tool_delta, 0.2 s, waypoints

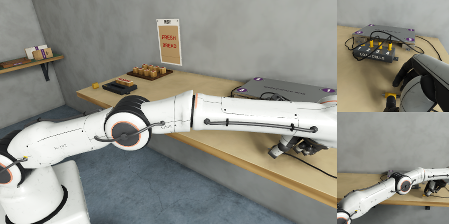R 302 458 592, -35 86 38, 73 0 68, 13, tips 25 42 154, 25 91 155, 9 62 105, -14 57 93, -30 55 84. Camera 475, -4 45 89, 100 9 0

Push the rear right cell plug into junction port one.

R496499505500500500499t500498501i500501501m500500501r500500501l501500500
